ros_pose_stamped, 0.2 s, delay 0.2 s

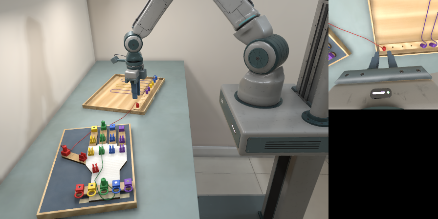R 515 -161 81, 1 0 -100, -23 -97 0, 23. Base. Camera 389 839 569, 1 -87 -49, -100 0 -1
pose: {position: {x: 0.5147, y: -0.1609, z: 0.0812}, orientation: {x: 0.993, y: -0.114, z: 0.004, w: 0.001}}
gripper: {position: 0.0233}
base: {forward: 0.0000, left: 0.0000, turn_left: 0.000}

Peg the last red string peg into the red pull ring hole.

pose: {position: {x: 0.5133, y: -0.1646, z: 0.0586}, orientation: {x: 0.993, y: -0.114, z: 0.003, w: 0.003}}
base: {forward: 0.0000, left: 0.0000, turn_left: 0.001}
